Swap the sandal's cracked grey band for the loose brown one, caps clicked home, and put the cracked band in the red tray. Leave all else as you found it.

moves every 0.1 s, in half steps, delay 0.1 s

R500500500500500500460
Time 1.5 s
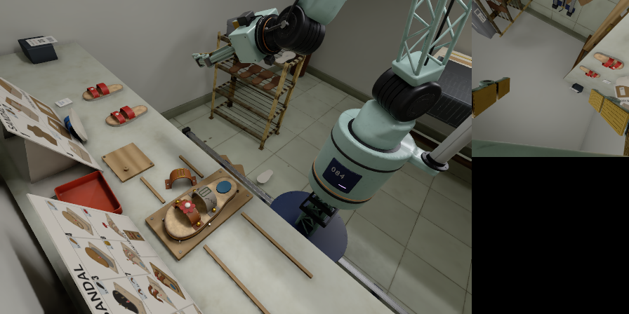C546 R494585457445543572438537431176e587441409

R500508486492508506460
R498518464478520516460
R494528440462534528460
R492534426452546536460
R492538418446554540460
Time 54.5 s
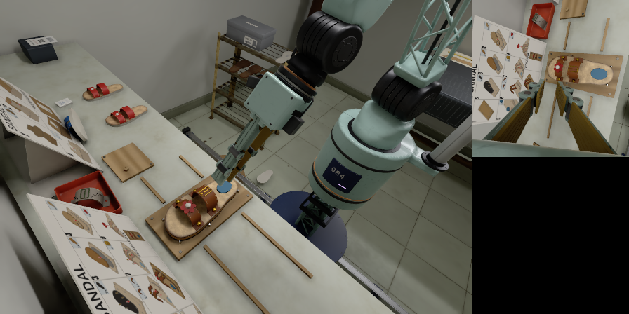C546 R509614346456587476558548566030e597439395

hold
hold
hold
hold
hold
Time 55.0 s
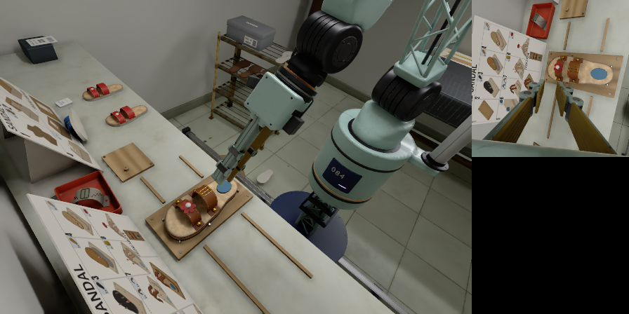C546 R509614346456587476558548566030e597439395

done
